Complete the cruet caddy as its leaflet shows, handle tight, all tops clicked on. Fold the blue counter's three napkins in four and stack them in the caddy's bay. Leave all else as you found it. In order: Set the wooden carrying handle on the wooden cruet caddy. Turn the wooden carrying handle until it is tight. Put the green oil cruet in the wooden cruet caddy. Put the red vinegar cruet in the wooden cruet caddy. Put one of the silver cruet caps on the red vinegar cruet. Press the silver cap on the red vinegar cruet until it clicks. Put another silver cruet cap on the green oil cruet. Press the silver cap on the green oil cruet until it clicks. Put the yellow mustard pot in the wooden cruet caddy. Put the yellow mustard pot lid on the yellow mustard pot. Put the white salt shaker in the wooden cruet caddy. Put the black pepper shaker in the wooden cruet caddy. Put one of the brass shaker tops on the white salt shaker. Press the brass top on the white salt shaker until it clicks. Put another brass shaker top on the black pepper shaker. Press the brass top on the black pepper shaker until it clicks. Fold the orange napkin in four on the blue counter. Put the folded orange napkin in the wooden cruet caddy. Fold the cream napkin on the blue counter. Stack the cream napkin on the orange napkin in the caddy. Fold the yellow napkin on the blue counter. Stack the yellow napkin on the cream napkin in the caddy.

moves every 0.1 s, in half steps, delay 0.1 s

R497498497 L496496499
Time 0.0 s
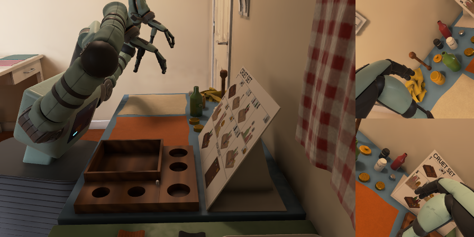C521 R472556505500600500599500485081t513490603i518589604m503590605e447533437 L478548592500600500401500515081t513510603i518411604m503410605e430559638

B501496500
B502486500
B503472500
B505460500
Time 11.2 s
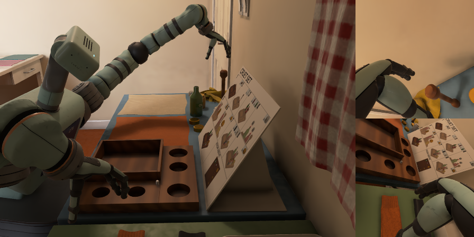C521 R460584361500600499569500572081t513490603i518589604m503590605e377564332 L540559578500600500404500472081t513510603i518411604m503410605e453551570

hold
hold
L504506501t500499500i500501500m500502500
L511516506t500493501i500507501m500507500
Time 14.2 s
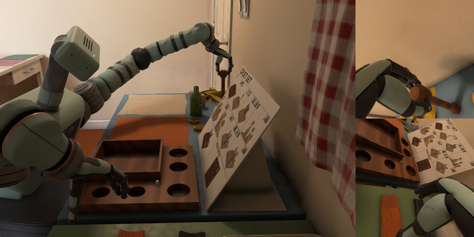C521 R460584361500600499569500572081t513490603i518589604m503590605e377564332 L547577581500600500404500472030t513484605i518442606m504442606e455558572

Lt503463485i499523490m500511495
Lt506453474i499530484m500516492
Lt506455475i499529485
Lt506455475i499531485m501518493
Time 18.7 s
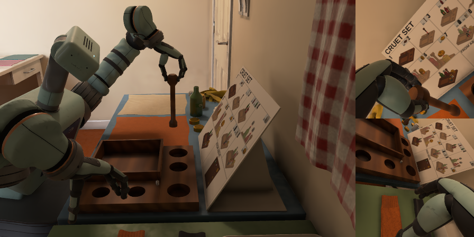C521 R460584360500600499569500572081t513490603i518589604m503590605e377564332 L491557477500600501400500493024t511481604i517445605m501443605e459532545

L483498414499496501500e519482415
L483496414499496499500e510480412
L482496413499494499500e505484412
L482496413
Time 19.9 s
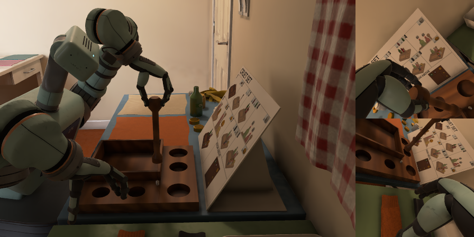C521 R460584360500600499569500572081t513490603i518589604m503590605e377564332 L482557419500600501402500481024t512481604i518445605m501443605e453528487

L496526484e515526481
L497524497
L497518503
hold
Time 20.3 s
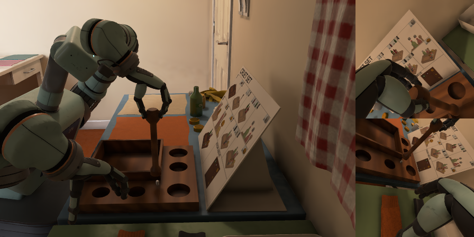C521 R460584360500600500569500572081t513490603i518589604m503590605e377564332 L482563415500600500402500480024t512481604i518445605m501443605e455531485

L497498503
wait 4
L499496504
hold
L499496504
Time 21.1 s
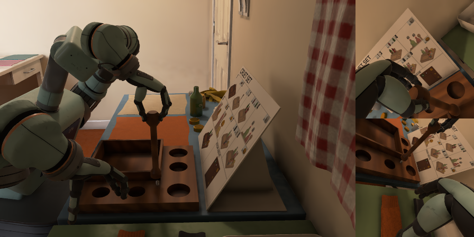C521 R460584360500600500569500572081t513490603i518589604m503590605e377564332 L482564416500600500402500480024t512481604i518445605m501443605e455531485

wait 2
L497502503
L497506503499500499500t506455475i499530484m504521489
L500508503
L500508503m502520490
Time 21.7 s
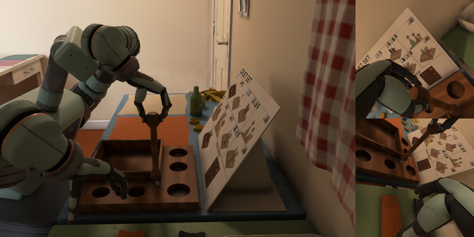C521 R460584360500600500569500572081t513490603i518589604m503590605e377564332 L482565415501600500402501480025t512481604i518445605m506442605e456531486

L500506503i499529485m496517493
L497504503t509456477i499527487m495515494
L497504503t510462483i499522490m497515494
L497506503t509466486i500520492
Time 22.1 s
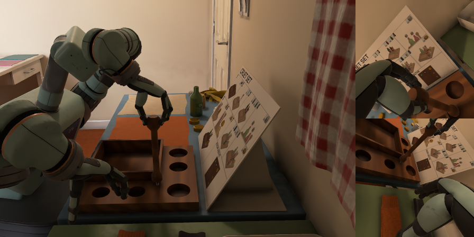C521 R460584360500600500569500572081t513490603i518589604m503590605e377564332 L482567415501600500402501481025t509481604i517446605m505441605e457532486

L497506503t509466486m500516493
L499506501t508463483i495521490m499519492
Lt509459478i495524487m499520491
L500506503t509456475i496526486m499521491
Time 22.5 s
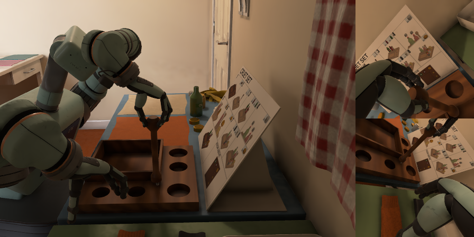C521 R459584360500600499569500572081t513490603i518589604m503590605e377564332 L482568416501600500402501480015t513476603i519454603m505443605e457532486

Lt505470480i498518490m499513496
Lt506474483i499520488m499507499
Lt501509506i501494504m499495506
Lt502506506i500495505m501496506
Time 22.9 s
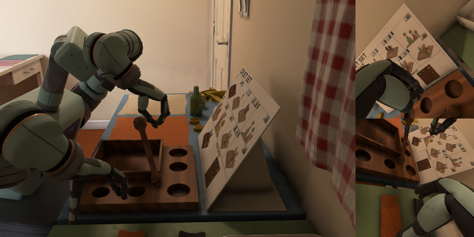C521 R460584360500600500569500572081t513490603i518589604m503590605e377564332 L482569416501600500402501481000t510459599i517461601m503457600e457532486

L499498501t502505506i500495504m501499504
Lt502504502i500498501m501496501
L499496504500504500500t501510500i500491499m500491500
L497494506500508500500t501516500i500484500m500485500
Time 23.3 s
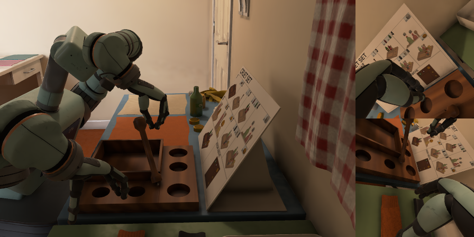C521 R460584360500600500569500572081t513490603i518589604m503590605e377564332 L482569415501600500402501481000t512467605i517455606m504453605e458532486

L497492506500512500500t500520500i500481500m500483500
L496492507500518500500t500520500i500480500m500482500
L497490509500524500500t500518500i500483500m500484500
L497488509500528500500m500489500
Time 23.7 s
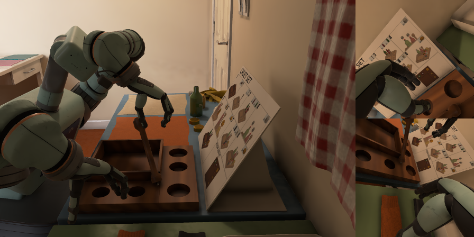C521 R460584360500600500569500572081t513490603i518589604m503590605e377564332 L482568416501600500400501493043t513488605i518433606m504433605e461534490

L496488510500532500500
L496488510500532500500
L497488509500532500500
L497488509499532501500
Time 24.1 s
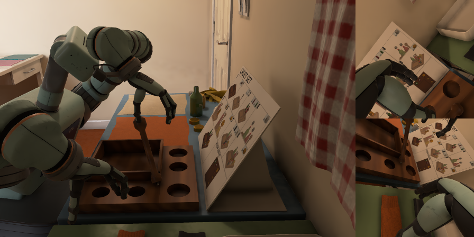C521 R460584360500600500569500572081t513490603i518589604m503590605e377564332 L482566418501600500401501516060t513497605i518425606m504425605e466537496

L496488510499532501500
L496490510500532500500e528534514
L497488509500530500500
L497488509501530501500
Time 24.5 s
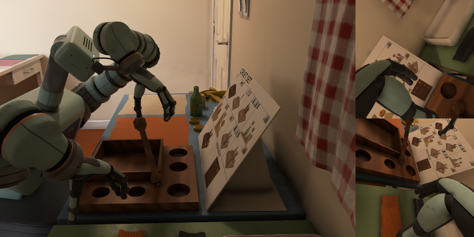C521 R460584360500600500569500572081t513490603i518589604m503590605e377564332 L481564419501600500408501540060t513497605i518425606m504425605e472543500

L496488510500532500500
L496488510500532500500
L497488509500532500500
L497490509500532500500
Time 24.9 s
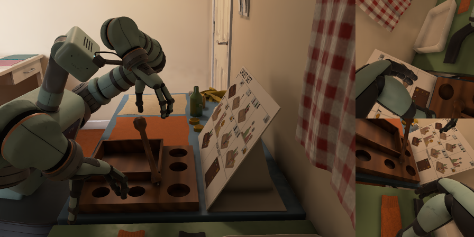C521 R460584360500600500569500572081t513490603i518589604m503590605e377564332 L481561421501600500421501561060t513497605i518425606m504425605e476548503

L496490510500532500500
L496488510500532500500
L494488511500532500500e516530501
L493492513497530497500e516536501
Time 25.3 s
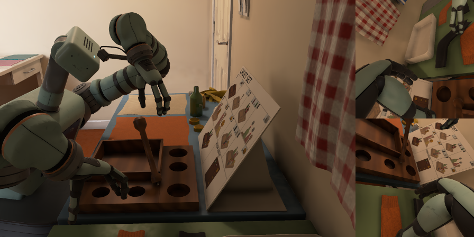C521 R460584360500600500569500572081t513490603i518589604m503590605e377564332 L480560423501600500439501579060t513497605i518425606m504425605e478553505

L490498519493528493500
L485502524490526487500
L482508527487524485500
L482508527486524486500
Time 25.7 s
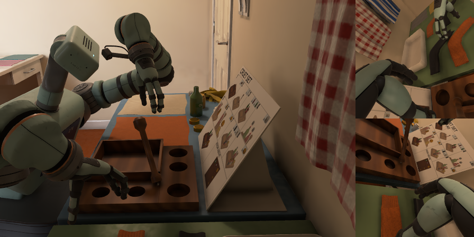C521 R460584360500600500569500572081t513490603i518589604m503590605e377564332 L478560426508599493457510590060t513497605i518425606m504425605e482562510

L482510527486524486500
L481510529487522485500
L481508529487522485500
L481508529484524485500
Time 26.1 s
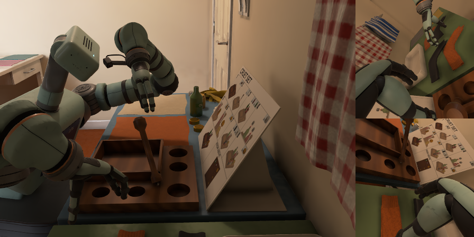C521 R460584360500600500569500572081t513490603i518589604m503590605e377564332 L475563432517596480476524594060t513497605i518425606m504425605e485572516

L481510529484524485500
L482510527487522485500e506566511
L482510527487522485500e502566510
L482510527487522485500e499566513
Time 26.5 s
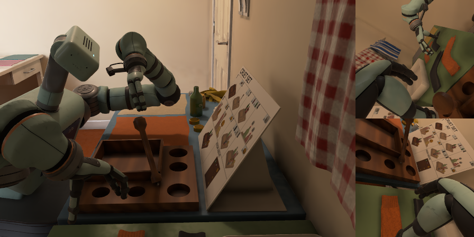C521 R460584360500600500569500572081t513490603i518589604m503590605e377564332 L471565437524591465497537593060t513497605i518425606m504425605e486586520

L483508526487520487500e497560511
L486508523489518489500
L489506517491516489500
L492504514493512490500
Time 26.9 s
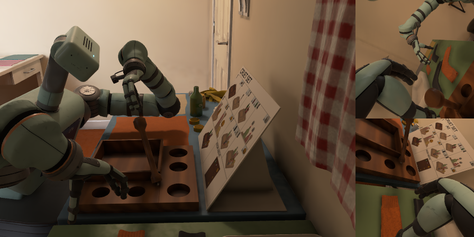C521 R460584360500600500569500572081t513490603i518589604m503590605e377564332 L468567442527584453514545588060t513497605i518425606m504425605e486597522

L492502511494510494500
L493500510497506497500
L496500507499504499500
L497498503
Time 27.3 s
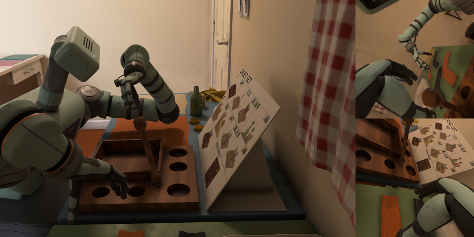C521 R460584360500600500569500572081t513490603i518589604m503590605e377564332 L467568443528581448522547585060t513497605i518425606m504425605e485601523

hold
hold
hold
Le499488524
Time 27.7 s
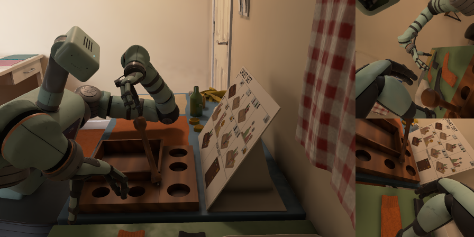C521 R460584360500600500569500572081t513490603i518589604m503590605e377564332 L467568443527581448522547585060t513497605i518425606m504425605e485601523

Le499466555
Le497452569
Le491446569
Le487444565
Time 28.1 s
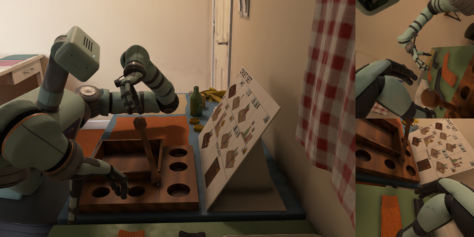C521 R460584360500600500569500572081t513490603i518589604m503590605e377564332 L467568443528581448522547585060t513497605i518425606m504425605e484590536

Le485452550
hold
hold
hold
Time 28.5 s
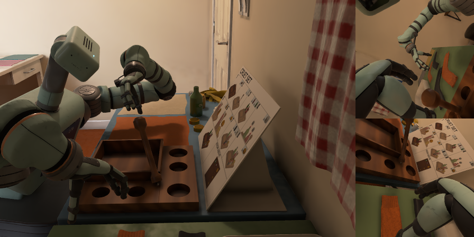C521 R460584360500600500569500572081t513490603i518589604m503590605e377564332 L467568443527581448522547585060t513497605i518425606m504425605e482583543

hold
L499498501t500501500m500501500
L500504497t500496500i500504500m500504500
L503510491503500500500
L504514487
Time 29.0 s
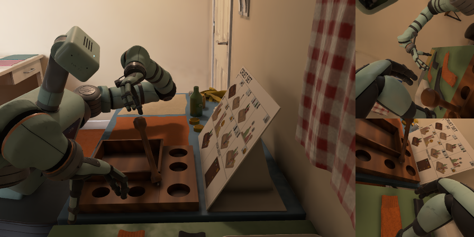C521 R460584360500600500569500572081t513490603i518589604m503590605e377564332 L467569442527581448522547585057t513496605i517426606m504427605e482584542

L504516487501498499500t500497500i500502500m500502500
L504516487501498499500t500485499i500509499m500506499
L504514487503500500500t500498500i500501500m500501500
L503512489t500502500i500498500m500498500
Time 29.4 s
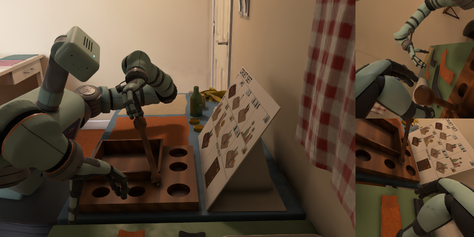C521 R460584360500600500569500572081t513490603i518589604m503590605e377564332 L469574439528582450522545586043t513488605i517433605m504431605e483586539

L503510491501500499500
L501504496m500498500
hold
hold
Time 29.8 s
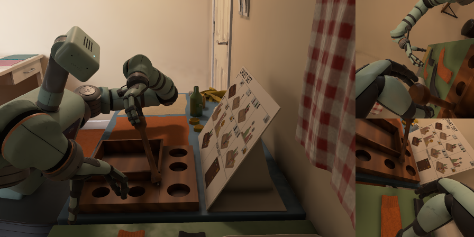C521 R460584360500600500569500572081t513490603i518589604m503590605e377564332 L470576437528583451522544587052t513493605i517429605m504428605e484587538

Lt500498500i500502500m500503500
Lt500496500i500505500m500505500
Lm500505500
Lt500496500i500505500m500505500
Lt500496500i500505500m500505500
Lt500496500i500505500m500505500
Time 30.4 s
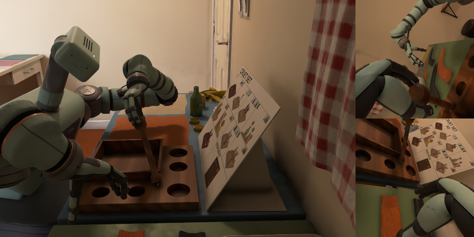C521 R460584360500600500569500572081t513490603i518589604m503590605e377564332 L470576437528582451522544587042t513489605i517434605m504434605e484587538

Lt500496500i500505500m500505500
Lt500496500i500506500m500505500
Lt500495500i500505500m500505500
Lt500495500i500506500m500505500
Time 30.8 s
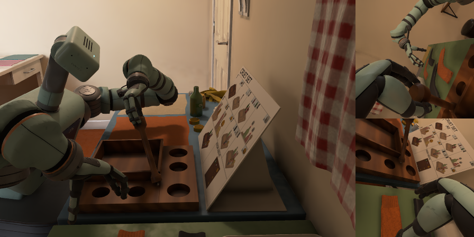C521 R460584360500600500569500572081t513490603i518589604m503590605e377564332 L470576437528582451522544587032t513484605i517440606m504440605e484587538

Lt500499500i500501500m500501500
Lt500492498i500505498m500502499
Lt501485496i500510497m500504498
Lt501479494i500513496m500506497
Lt501481495m500506498
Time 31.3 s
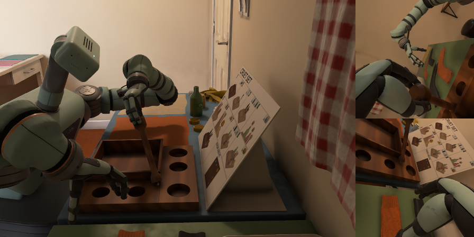C521 R460584360500600500569500572081t513490603i518589604m503590605e377564332 L470576437528583451522544587028t513482604i518442605m504442605e484587538

Lt501481495i499514496m500507498
hold
hold
hold
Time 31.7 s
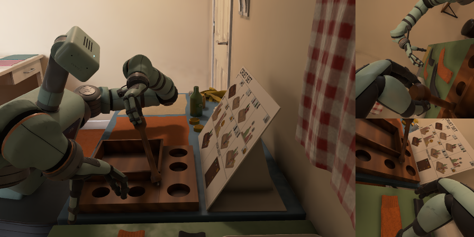C521 R460584360500600500569500572081t513490603i518589604m503590605e377564332 L470576437528582451522544587027t513482604i518442605m503442605e484587538

hold
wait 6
L499494499503500503500
L501492493507500504500
L507488487511498506500
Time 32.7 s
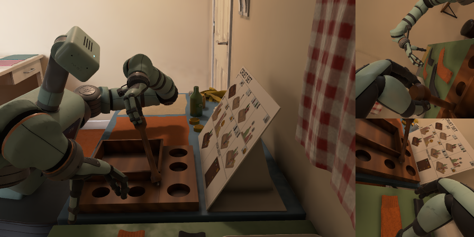C521 R460584360500600500569500572081t513490603i518589604m503590605e377564332 L470575436527584453521542588027t513482604i518442605m503442605e484585536

L510482481514498508500
L512480476517498511500
L514480472520496514500
L515480470520494514500
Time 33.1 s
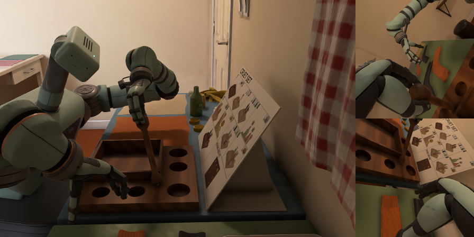C521 R460584360500600499569500572081t513490603i518589604m503590605e377564332 L473572431519592466516532593027t513482604i518442605m503442605e485575529

L515480470520492514500
L518482470520490514500
L518486470520490514500
L515488470520490514500
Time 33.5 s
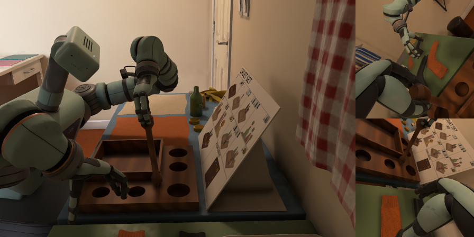C521 R460584360500600499569500572081t513490603i518589604m503590605e377564332 L477569424510598482507517598027t513482604i518442605m503442605e484565518

L515490470520488511500
L515492470519486510500
L514492472517484511500
L508494483511480508500
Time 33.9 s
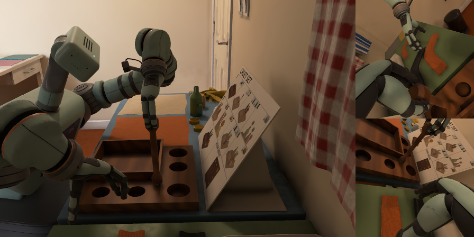C521 R460584360500600499569500572081t513490603i518589604m503590605e377564332 L481568418501600498496502600027t513482604i518442605m503442605e481558507

L503496494504476501500
L500496500500472500500
L500496503500472500500
L497496503499474499500
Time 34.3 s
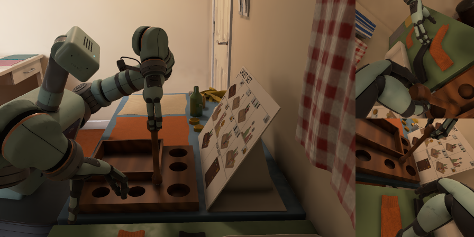C521 R460584360500600499569500572081t513490603i518589604m503590605e377564332 L482568417499600500476500597027t513482604i518442605m503442605e479553507

L497496503499472499500
L499496501500472500500
L499498501500474500500
L497496503499474499500
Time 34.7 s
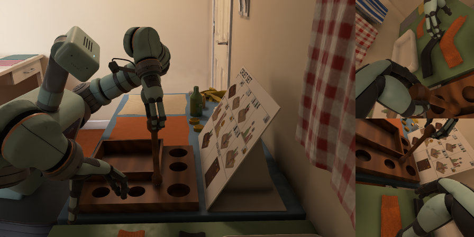C521 R460584360500600500569500572081t513490603i518589604m503590605e377564332 L482568416500600500456500590027t513482604i518442605m503442605e477549507

L497496503500472500500
L497496503500472500500
L499496501500472500500
L500496503500474500500
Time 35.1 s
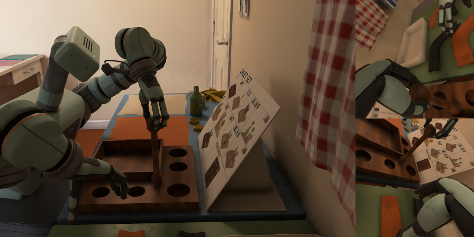C521 R460584360500600500569500572081t513490603i518589604m503590605e377564332 L482568416500600500438500578027t513482604i518442605m503442605e474544507

L497496503501474499500
L497496503500472497500
L499496501499472499500
L499496501500474500500
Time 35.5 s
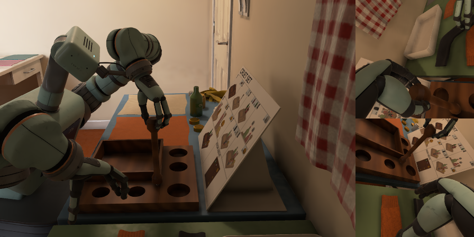C521 R460584360500600500569500572081t513490603i518589604m503590605e377564332 L482568416500600500423500564027t513482604i518442605m503442605e470538505

L497496503500474500500
L499498504500472500500
L497498503500472500500
L499496501500474500500
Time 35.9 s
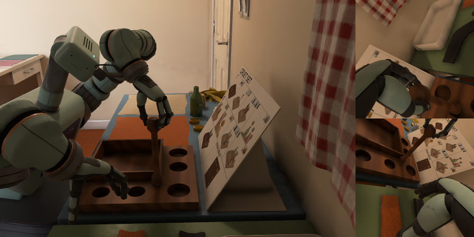C521 R460584360500600500569500572081t513490603i518589604m503590605e377564332 L482568416500600500411500546027t513482604i518442605m503442605e466534502

L499494501500474500500e488494478
L497496503500472500500e494502477
L499498504499472499500
L499496501500474497500e490500476
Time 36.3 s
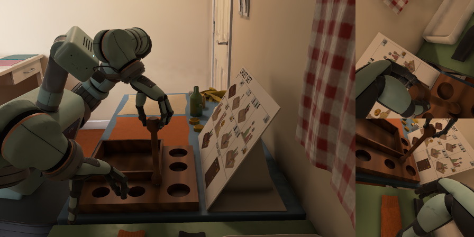C521 R460584360500600500569500572081t513490603i518589604m503590605e377564332 L482568416500600500404500526027t513482604i518442605m503442605e463532498

L497496503501474499500e495506473
L497496503500472500500e497506475
L499496501500474500500e495506476
L497498503500476500500e498510476
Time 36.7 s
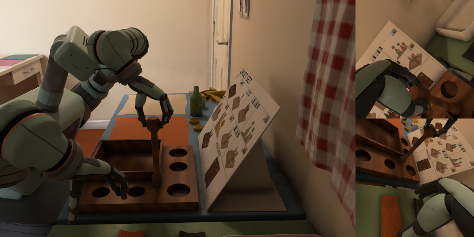C521 R460584360500600499569500572081t513490603i518589604m503590605e377563332 L482568416500600500400500506027t513482604i518442605m503442605e461532493

L499498504500478500500
L499496501500484500500e496506482
L499496501500488500500
L497498503500490500500
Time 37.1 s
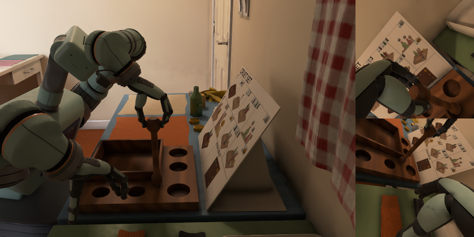C521 R460584360500600500569500572081t513490603i518589604m503590605e377564332 L482568416500600500400500492027t513482604i518442605m503442605e460533490

L497496503499492499500
hold
L497496503500500500500t503481495m501507498
hold
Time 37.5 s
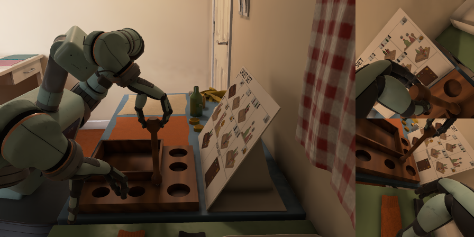C521 R460584360500600500569500572081t513490603i518589604m503590605e377564332 L482568416500600500401500489027t513482604i518442605m503442605e459532489

hold
L500498503
L500500503
hold
